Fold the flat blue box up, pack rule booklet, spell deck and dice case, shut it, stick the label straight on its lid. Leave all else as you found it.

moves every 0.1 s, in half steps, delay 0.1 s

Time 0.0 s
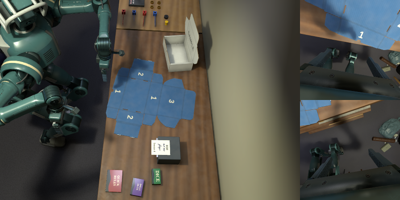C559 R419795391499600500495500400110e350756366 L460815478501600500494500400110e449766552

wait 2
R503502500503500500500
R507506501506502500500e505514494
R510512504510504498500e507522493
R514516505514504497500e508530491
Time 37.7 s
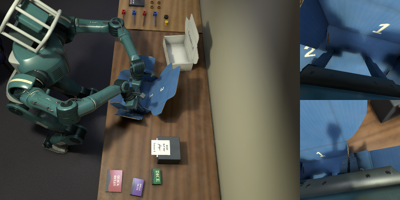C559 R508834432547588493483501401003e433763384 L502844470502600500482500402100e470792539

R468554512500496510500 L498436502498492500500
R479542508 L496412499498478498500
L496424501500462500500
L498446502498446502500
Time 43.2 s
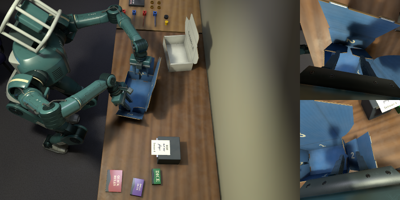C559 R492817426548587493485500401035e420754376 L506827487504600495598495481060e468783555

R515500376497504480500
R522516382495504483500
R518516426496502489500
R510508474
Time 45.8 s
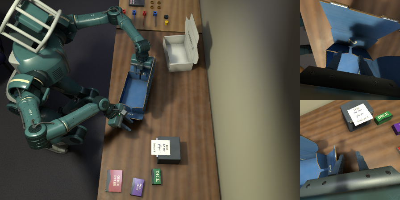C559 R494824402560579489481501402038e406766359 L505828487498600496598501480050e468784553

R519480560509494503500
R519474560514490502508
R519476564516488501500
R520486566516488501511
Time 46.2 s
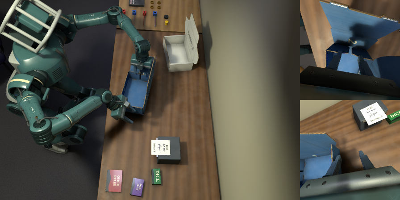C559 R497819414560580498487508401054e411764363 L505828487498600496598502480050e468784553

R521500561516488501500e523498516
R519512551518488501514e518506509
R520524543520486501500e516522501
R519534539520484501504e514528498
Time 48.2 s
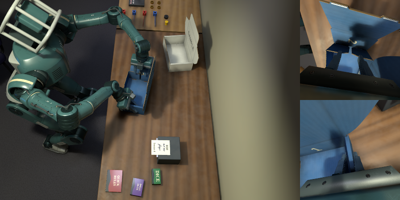C559 R501840435556582492481503402021e432767381 L505828487498600496598502480050e468784553

R496516489495500507490
R496516490493500505491
hold
R497516496495500507496
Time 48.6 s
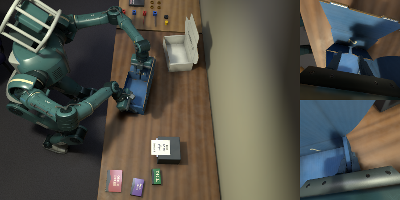C559 R500840434556582491481502402009e431767380 L505828487498600496598502480050e468784553

hold
hold
R499518494491506508509
R501522492483510509500e520490535
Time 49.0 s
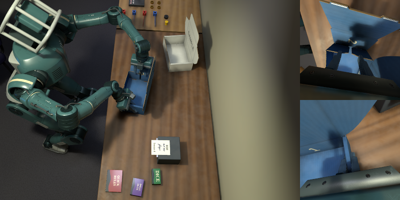C559 R500840434556582489480500402009e432767381 L505828487498600496598502480050e468784553

R503528491487510506500
R506522497494504503500
R504530497
R504534497
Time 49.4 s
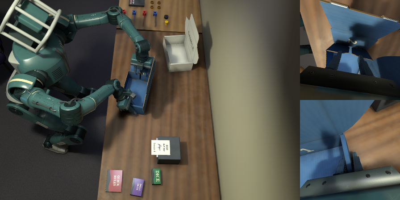C559 R500843433553583480476492403018e435766386 L505828487498600496598502480050e468784553

R506540497
R506546497
hold
hold
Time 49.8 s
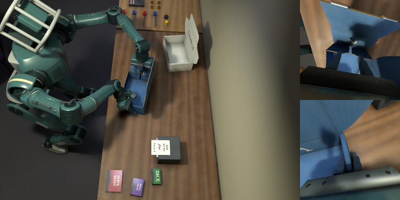C559 R499844433551584481476493403018e435767386 L505828487498600496598501480050e468784553

hold
R508530497501498494504 L507528503
R510516498507494493500 L507518503
R510502498508492490500 L507496503503498504500
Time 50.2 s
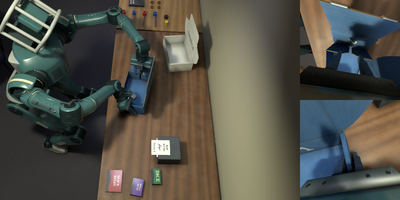C559 R499844434550585484478495403022e435767385 L505828487497600496598502480050e468784553

R510492498507494491500 L505472505502502502485
R506492499505496493500 L498450511507520493500
L489440520511542482500
L491446528514556475500
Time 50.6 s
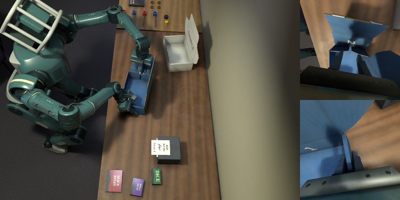C559 R501843434553584490481500402022e432767381 L505821489501600500596499471037e468781553

R500500500 L495456531516560473500
L504466536518562473500
L513478542518562473500e480480546
L522490547518562473500
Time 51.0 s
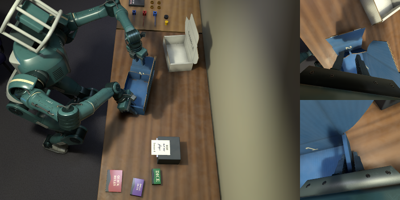C559 R501843433554583490481500402022e432767381 L505812496523597507572488431035e465775559

L527498548518562473500
L528506546518562473500
L530508544516562473500
L530510542516562473500
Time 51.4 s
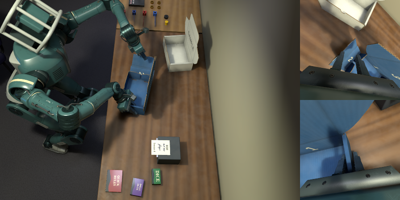C559 R501843433554583490481500402022e432767381 L511811506545589503531488406035e460775572

L530512544518562473500
L533514549516554475500
L534514553513544480500
L521510537508526488500
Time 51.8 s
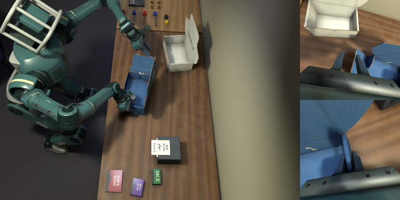C559 R501843434554583490481500402022e432767381 L518814516560579491489498401035e452780586

L506504513503510495500
L500500500
hold
hold
hold
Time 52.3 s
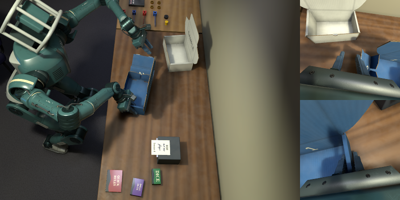C559 R501843433554583490481500402022e432767381 L520814519562578488481501402035e448782590

R498500500
R496498501 L498500498
hold
hold
hold
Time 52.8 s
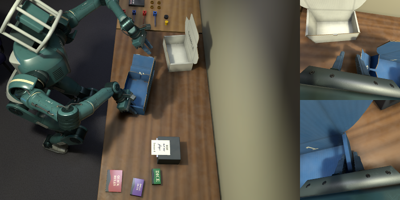C559 R500842434554583490481500402022e432767381 L519814519562578488481501402035e448782590

R500502498500500500486 L500526498
L497548496
L498544498
L497520496498500500503
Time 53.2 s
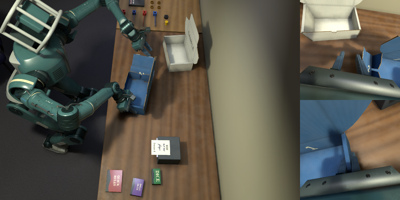C559 R500843433554583490481500402009e432767381 L519820518562578488481501402035e448784591

L496500474
L491486451496504503510e522484474
L489474439491508506500
L492468441487510506508
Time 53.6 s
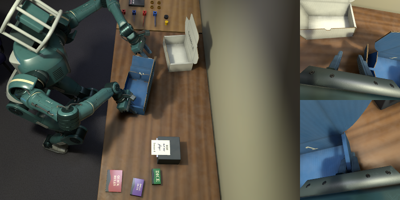C559 R500843433554583490481501402009e432767381 L518820512561578485479498402047e450784588

L491474437487510506500
L490482433487512506511
L493494438485512507500
L495508446481514507514
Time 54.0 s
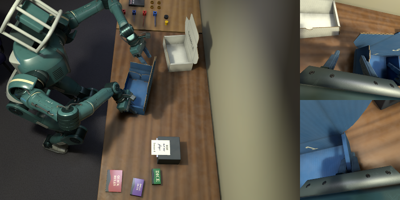C559 R500843433554583490481501402009e432767381 L516815498555579473471487405065e455782582

L496520452479514508500
L496530456481514507504
L497542458485512507500
L495548460490508504491
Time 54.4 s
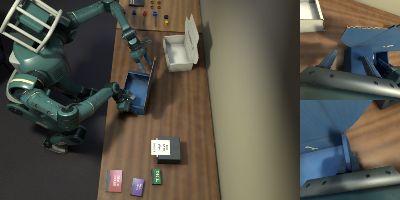C559 R500843433554583490481501402009e432767381 L515820488547577457464473411078e457786580

R500500502 L492546467498502500500
L492540477506496499484
L493534485512492498500
L493534493518488497486e515488471
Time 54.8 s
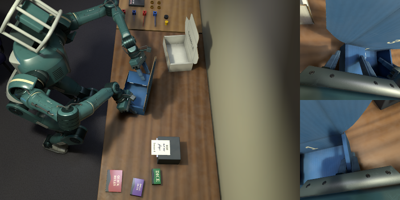C559 R500843433554583490481500402009e432767381 L514828482547577457464473411058e460790576

L494536499524484496500e518488464
L495538505528480495485
L496542511530480495500
L496542511526482498488
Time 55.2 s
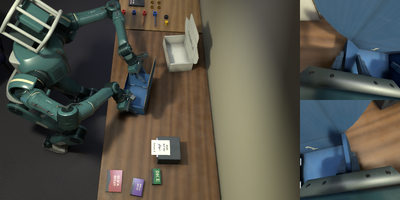C559 R500842433554583490481500402009e432767381 L513835482554581478475490404035e463788569

L495526509516490499500
L495512505506496501490
L495510509502500502490
L498510513501500504490
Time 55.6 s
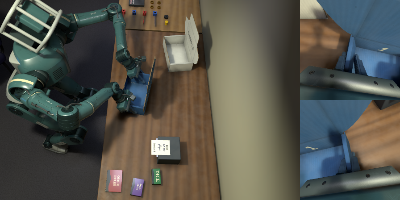C559 R500843433554583490481500402009e432767381 L512838484557581489481499402025e465787564

L500510512503500504490
L500510512506500501490
L500510510506502501490
L500510510507502503490
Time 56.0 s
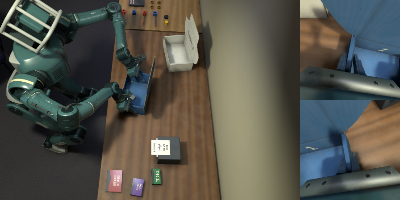C559 R500842434554583490482501402009e432767381 L512838485557581487481497402020e465788566

L499512508509500503491
L499512506508500501491
hold
L498512502504502501496
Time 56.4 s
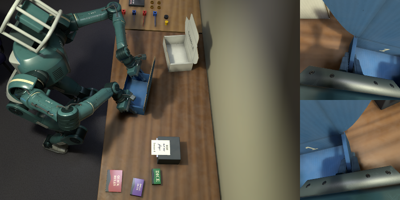C559 R500842433554583490482501402009e432767381 L512838486557581488482498402010e464788566

hold
L498512500502500502509
L501514504510494500500
L503512508516490499500
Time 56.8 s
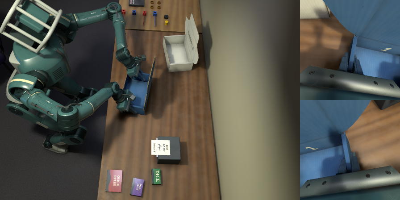C559 R500842433554583490481501402009e432767381 L512839486557582491483501402017e465787565

R500500500 L501510506512492498500
L501518504
L500524502
R500500500500500500513 L498530502
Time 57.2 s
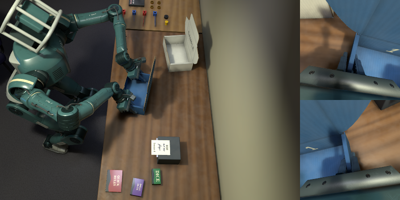C559 R500842433554583490481501402009e432767381 L513841487558581499487508401018e466787561

L500536502
L501542504502500500500
L501542504
hold
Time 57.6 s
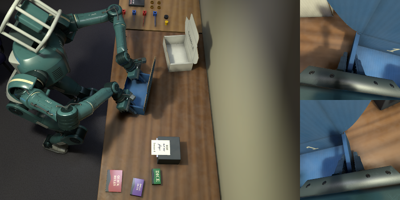C559 R500842433555583490481501402022e432767381 L512841487557583499487508401018e466788561

hold
hold
hold
hold
R506504501
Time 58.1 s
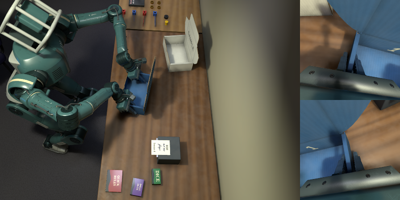C559 R500842433555583490481501402022e432767381 L512842487555583499487508401018e466788561

hold
hold
hold
R504500497500500500506 L504510497491506495510
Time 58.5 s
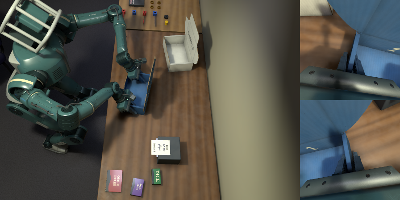C559 R500842434555583490481501402022e432767381 L512842487555583499487508401018e466788561

R501494494 L499484494483512497500
R484470499 L486454500486510492500
R465444506500498500500 L466432504
R455432508 L457428508
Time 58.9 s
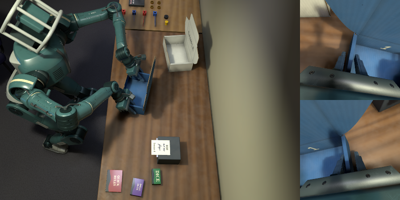C559 R498838433555583490482501402028e430766380 L510836486555583490481500402028e465787565

R456434504500502502540 L460430513
R468438479505518505540e465464484 L473428533498494502500
R479446449512534508540e461476476 L491428552497486505497
R483466424516546511540e460492466 L498444561492470514500
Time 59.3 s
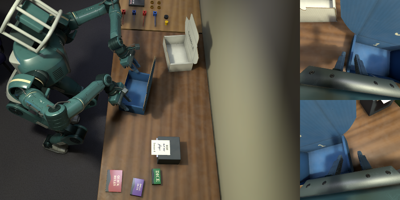C559 R490824431552584488474502403050e423758376 L502820492556583490484499401028e461780571

R480486410519554513540e461506460 L500466561490452522500
R474498407521558515532e458512459 L504476558488442524500
R466502409521558515500e457514461 L508476557486442525500
R459506414521558515500 L512474557486442525500
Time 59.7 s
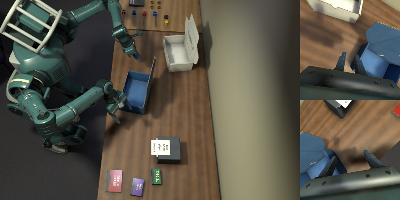C559 R485821412537591483438511422086e415758368 L503813504544590500519491402025e458776576

R455506416520558513500 L516476554486442525500
R449508419519558515500 L519476551488442524500
R446510422519556515500 L521476549488442524500e498488498
R446510424521556515500 L523474549488442524500e499484494
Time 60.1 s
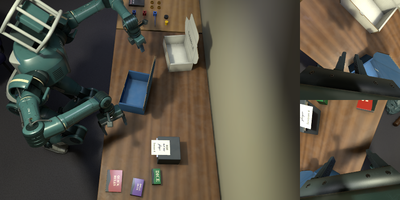C559 R475822395520597484411512457096e404763360 L506807516525597505560489421025e457775577

R446510422520558513500 L524474547488442524500
R446510424519558515500 L524476545486444525500e502486489
R446508424519556515500 L521478541488448522500e498478490
R443508421516546511500 L513486528492466514500
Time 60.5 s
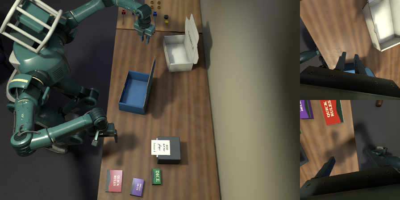C559 R464824378505600494400505499096e393769353 L511801526505600501588496453025e457772575

R444508421512532508500 L504494510
R465506449505516505500
R489502482
R500500500498500500500
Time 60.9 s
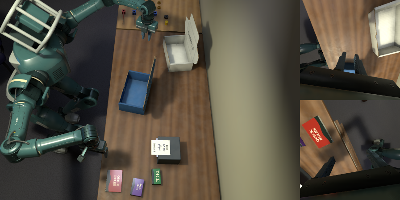C559 R454825365499600501402499520096e381777349 L512800528501600499593499463025e457770575

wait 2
R502500500
hold
B500499501
B500495504
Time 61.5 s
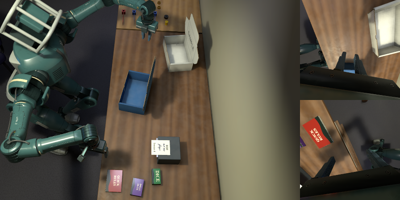C559 R455825365499600500402499520096e382777349 L512800528501600499593499462025e457770575

B502488508
B503481512
B504476516
B504472519
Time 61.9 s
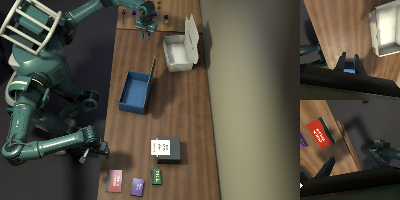C559 R457825362499600500402499518096e384777344 L511800527501600499593499464025e454770572

B505468521
B505465523
B506464524
B506465524
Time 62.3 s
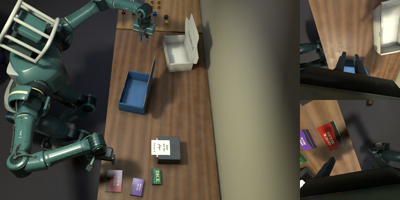C559 R464825354499600500401499512096e393777332 L508800522501600500595499470025e449770564

B506466523
B505469521
B504472519
B503477516
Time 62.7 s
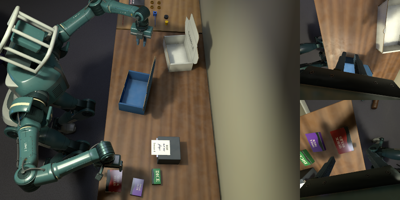C559 R473825346499600500400499505096e403777319 L505800516501600500597499477025e443770554

B503482512
B502489507
B501495503
L500500502
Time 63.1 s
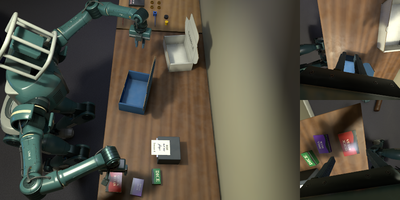C559 R478825342499600500400499501096e409777312 L503800513501600500598499480025e440770548

hold
hold
hold
R498530494
